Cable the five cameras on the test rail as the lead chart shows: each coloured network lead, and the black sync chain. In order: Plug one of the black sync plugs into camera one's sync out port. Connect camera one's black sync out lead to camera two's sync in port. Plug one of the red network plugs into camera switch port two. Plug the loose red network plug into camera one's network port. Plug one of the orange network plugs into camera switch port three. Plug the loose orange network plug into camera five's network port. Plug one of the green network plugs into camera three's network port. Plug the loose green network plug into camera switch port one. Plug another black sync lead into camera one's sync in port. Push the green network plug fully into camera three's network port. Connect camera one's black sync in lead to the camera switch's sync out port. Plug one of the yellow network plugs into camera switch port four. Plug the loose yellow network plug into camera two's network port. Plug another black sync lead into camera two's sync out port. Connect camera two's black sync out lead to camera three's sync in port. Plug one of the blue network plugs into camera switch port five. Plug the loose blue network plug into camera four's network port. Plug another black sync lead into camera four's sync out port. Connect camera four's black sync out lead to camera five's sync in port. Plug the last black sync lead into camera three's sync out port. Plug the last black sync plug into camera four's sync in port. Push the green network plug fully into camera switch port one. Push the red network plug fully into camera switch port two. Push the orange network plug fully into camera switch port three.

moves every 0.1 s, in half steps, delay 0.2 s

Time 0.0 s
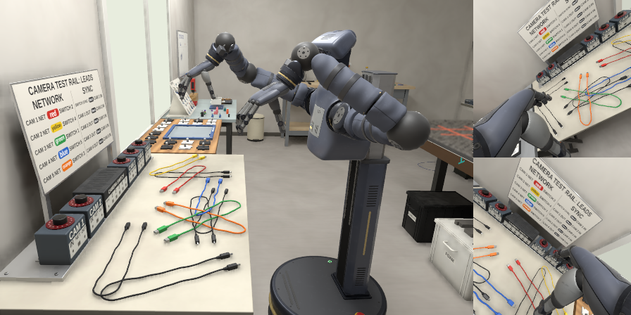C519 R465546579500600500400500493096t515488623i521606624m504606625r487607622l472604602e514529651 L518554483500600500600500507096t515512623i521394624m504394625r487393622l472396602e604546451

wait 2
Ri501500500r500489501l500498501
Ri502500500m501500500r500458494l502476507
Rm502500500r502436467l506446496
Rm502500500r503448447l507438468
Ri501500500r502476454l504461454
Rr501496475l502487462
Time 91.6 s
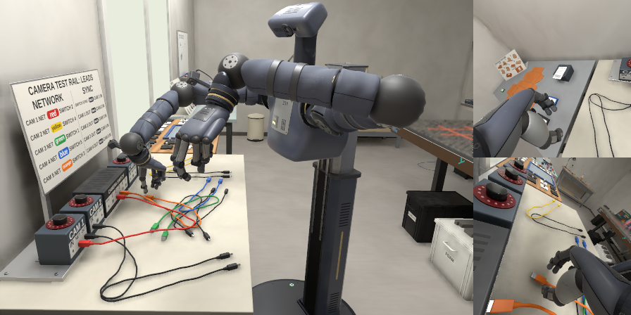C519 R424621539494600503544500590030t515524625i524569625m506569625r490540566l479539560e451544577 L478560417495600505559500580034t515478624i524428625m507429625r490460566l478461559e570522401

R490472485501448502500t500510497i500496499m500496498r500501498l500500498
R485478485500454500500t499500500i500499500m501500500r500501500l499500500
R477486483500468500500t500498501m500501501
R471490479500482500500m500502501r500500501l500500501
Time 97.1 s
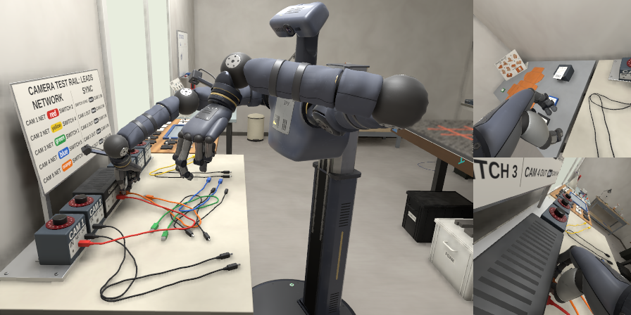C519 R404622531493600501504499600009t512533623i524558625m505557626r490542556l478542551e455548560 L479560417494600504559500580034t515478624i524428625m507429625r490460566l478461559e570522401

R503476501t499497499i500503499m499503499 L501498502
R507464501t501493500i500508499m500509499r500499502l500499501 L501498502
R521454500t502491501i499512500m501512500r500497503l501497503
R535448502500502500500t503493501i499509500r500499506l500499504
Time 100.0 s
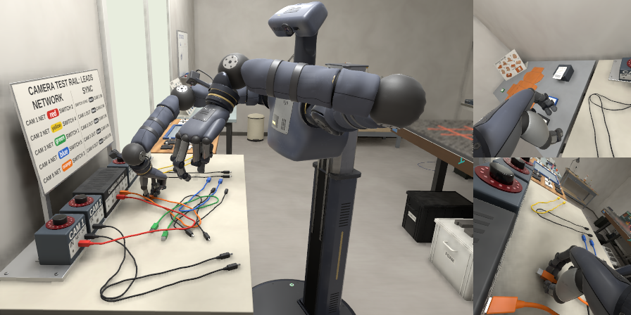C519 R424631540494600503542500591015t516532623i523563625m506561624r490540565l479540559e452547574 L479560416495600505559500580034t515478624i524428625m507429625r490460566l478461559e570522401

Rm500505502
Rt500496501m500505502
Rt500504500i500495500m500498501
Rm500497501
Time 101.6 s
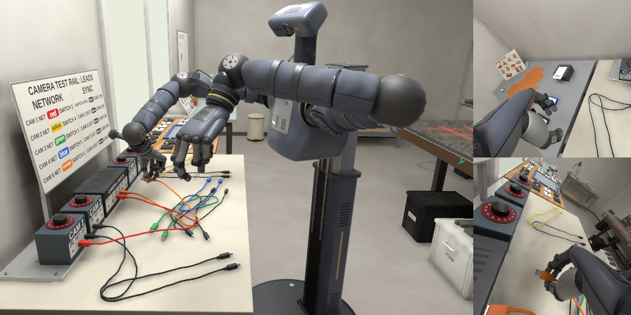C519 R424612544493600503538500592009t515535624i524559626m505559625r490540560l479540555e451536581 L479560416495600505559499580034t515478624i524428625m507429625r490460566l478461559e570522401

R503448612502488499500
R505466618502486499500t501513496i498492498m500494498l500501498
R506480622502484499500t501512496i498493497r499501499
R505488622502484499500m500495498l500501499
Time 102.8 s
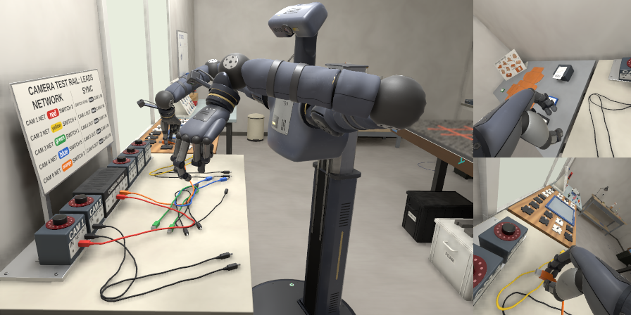C519 R427601618494600500507501600010t516534624i524559626m506559625r490543556l478542551e477526647 L479560416495600505559499580034t515478624i524428625m507429625r490460566l478461559e570522401

R488560561501494502500t499509497m500497498e520528516
R473548530t500511497i499495498e495518498
R466532509i499494498m499496498e479512486
R469518501t500513496i499493498
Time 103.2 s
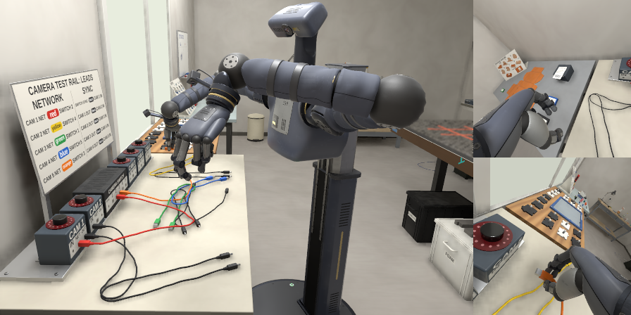C519 R426614634493600500501500600010t516534624i524559625m507559625r490543556l478542551e486537657 L479560417495600504559500580034t515478624i524428625m507429625r490460566l478461559e570522401

R478506498t500513495m499495498
R491500500
Rt499512496
Rt499510497m501497499
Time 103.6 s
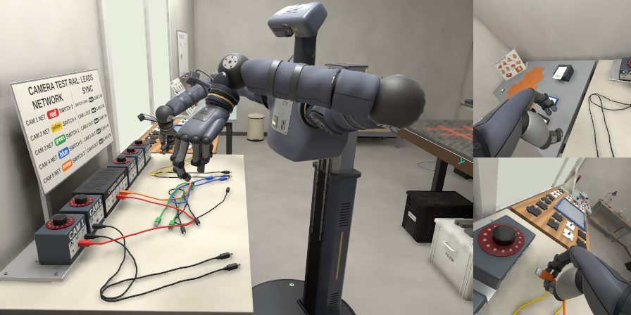C519 R420617634493600500501500600009t516535624i524559626m506558624r490543556l478542551e482539654 L478560416495600505559500580034t515478624i524428625m507429625r490460566l478461559e570522401

Rt499509498i498494498
Rm500498499
R499500498500498500500
Rt499509497i499495498m500498499
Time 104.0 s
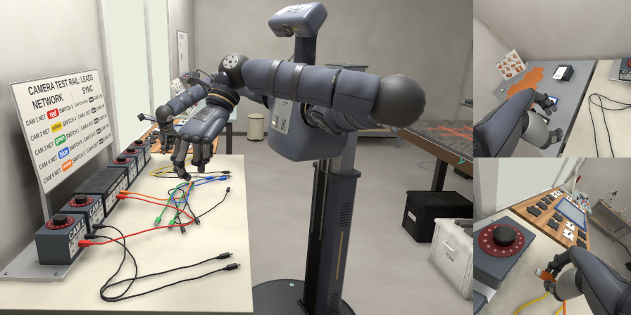C519 R420617634493600500501500600009t516534624i524559626m506558625r490543556l478542551e482539654 L479560417495600505559500580034t515478624i524428625m507429625r490460566l478461559e570522401

Rt499508497
R501500502t499507498
hold
Rt499509497
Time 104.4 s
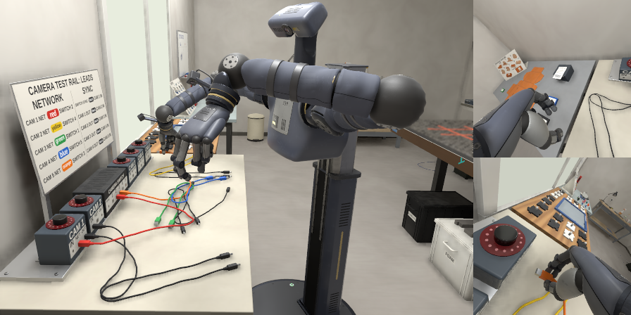C519 R420617634493600500501500600010t515534624i524559625m506559625r490543556l478542551e482539654 L479560417495600505559500580034t515478624i524428625m507429625r490460566l478461559e570522401

hold
hold
hold
Rt500511497i499494499m500496499
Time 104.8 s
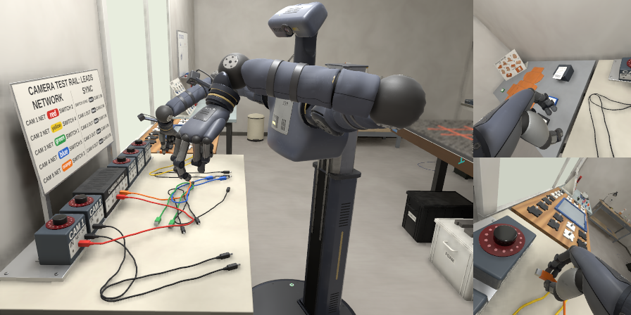C519 R420617634493600500501500600010t515535624i524559625m506559625r490543556l478542551e482539654 L479560417495600505559500580034t515478624i524428625m507429625r490460566l478461559e570522401

hold
Rt500510497i499494498
Rt500509497m500497499
Rt500508497i500495498
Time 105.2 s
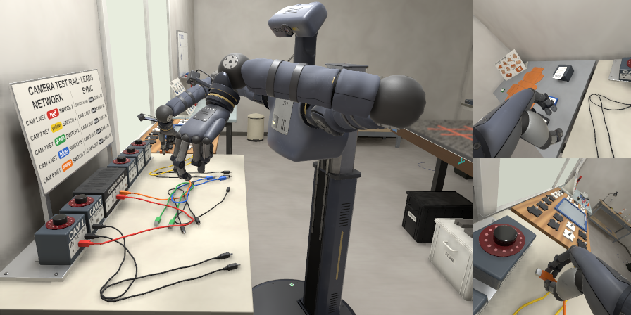C519 R420617634493600500501500600009t515535624i524559626m506559625r490543556l478542551e482539654 L479560417495600505559500580034t515478624i524428625m507429625r490460566l478461559e570522401

Rt500507498i500496499m500498499
hold
hold
hold
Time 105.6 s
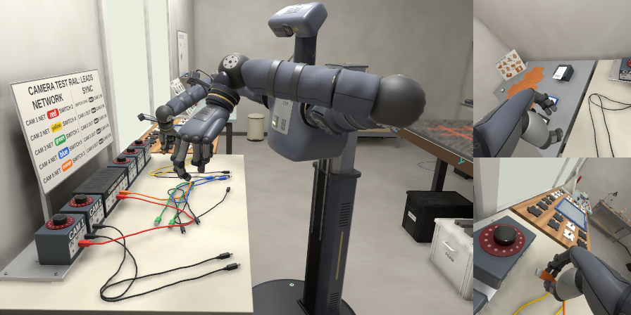C519 R420617634493600500501500600010t515534624i525559626m506559625r490543556l478542551e482539654 L479560417495600505559500580034t515478624i524428625m507429625r490460566l478461559e570522401

hold
hold
hold
Rt499506498r500500501l500499501
Rm500499499
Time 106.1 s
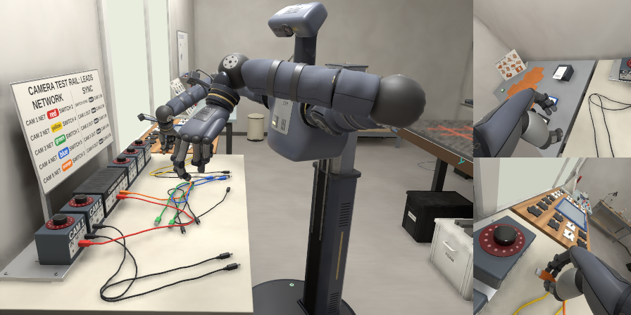C519 R420617634493600500501500600010t515535624i525559626m506559625r490543556l478542551e482539654 L479560417495600505559500580034t515478624i524428625m507429625r490460566l478461559e570522401

Rt500507498
R498502501500502500500l501500500
R487514500504504500500m500498500
R475524500507506501500t500508497
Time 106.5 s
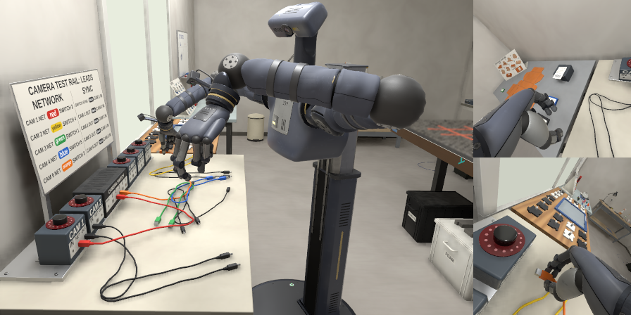C519 R420617634493600500501500600010t515534624i525559626m506559625r490542557l478541552e482539654 L479560417495600505559500580034t515478624i524428625m507429625r490460566l478461559e570522401

R466522500504506500500t500509497i499495498m500497499r500500499l500500499
R466516500i498494498
R471508502t500510497m500496498r500501499
R479504502t501512496i498493497
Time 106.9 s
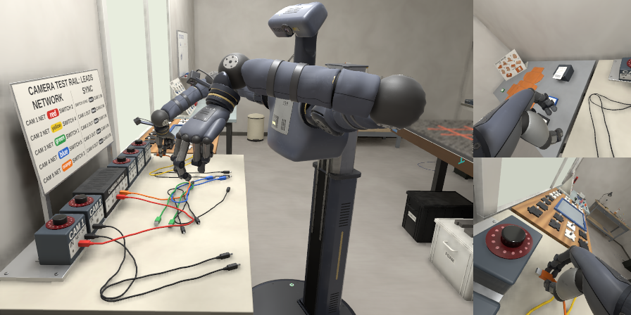C519 R415621634493600504505497600009t515535624i525559626m506559625r490542557l478541552e477539649 L479560416495600505559500580034t515478624i524428625m507429625r490460566l478461559e570522401

R482500501t501513496i499492497m500496498l500501500
R484500500
R487500500t501515495m499495498
R487498500
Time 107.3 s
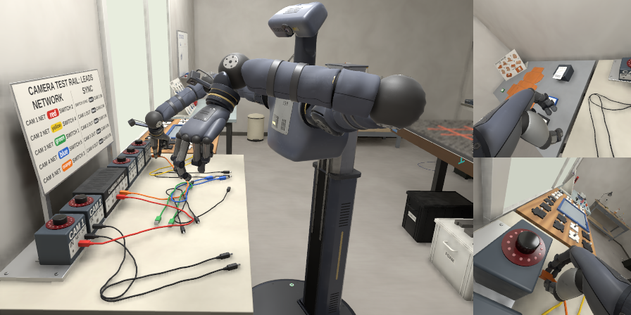C519 R410622634493600503505497600009t515535624i524559625m506559625r490543556l478541551e473540646 L479560417495600504559500580034t515478624i524428625m507429625r490460566l478461559e570522401

R486498499501498502500
L497500499
hold
R489498497t505514496
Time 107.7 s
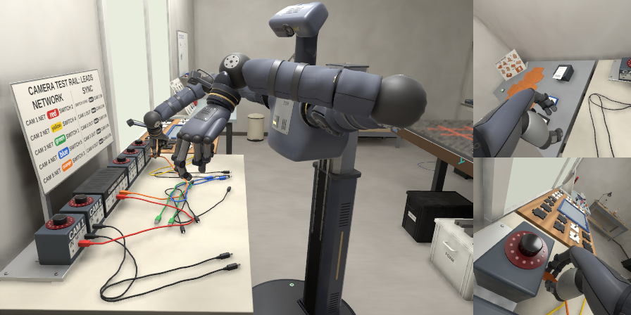C519 R409622635494600504505496600009t513536623i524559625m505559625r490543556l478542551e472540645 L479560417494600505559500580034t515478624i524428625m507429625r490460566l478461559e570522401

hold
hold
R496498497
R505498497t505512496i498493498m501495498
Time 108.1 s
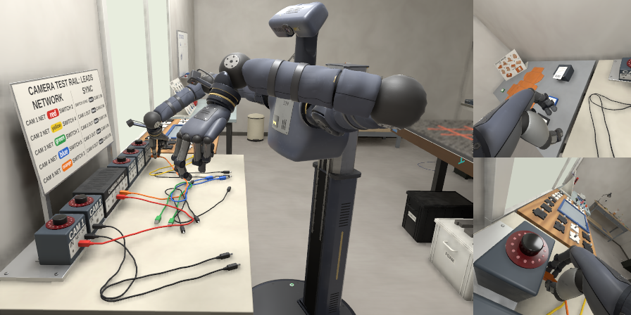C519 R409622635494600504505496600009t513536624i524559625m505559625r490543556l478542551e472540644 L479560416494600505559500580034t515478624i524428625m507429625r490460566l478461559e570522401

R518498499t504511496
R528496501t502510497
R531494504t501506498i499494498m500498499 L501500502
R526494502t500506498
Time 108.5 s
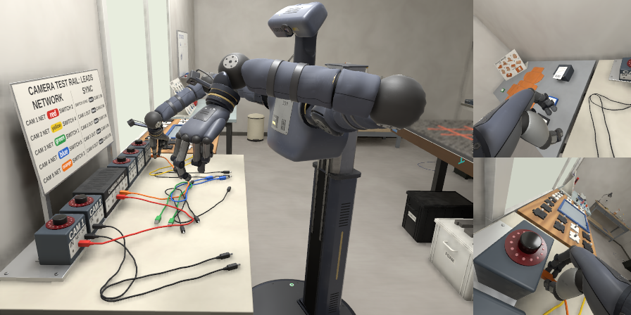C519 R410622634493600504504496600009t516536624i524560626m506559625r490543556l478542551e473540646 L479560416495600505559500580034t515478624i524428625m507429625r490460566l478461559e570522401

R516496500m500499499
R504500498l501499500
Rt500508498
R500500500t500509497l501500500
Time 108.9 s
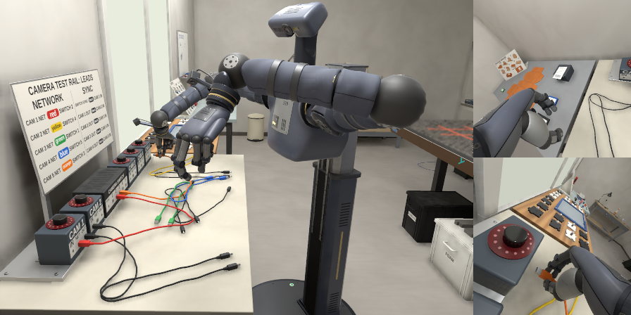C519 R416621634493600504504496600009t517535624i524560626m506558625r490543556l478542551e477540649 L479560417495600505559500580034t515478624i524428625m507429625r490460566l478461559e570522401

Ri498494498
R498500501t500509497i498493498m500498499
R487504500500498496500t500509497m500497499
R479506500501496493500t500510497
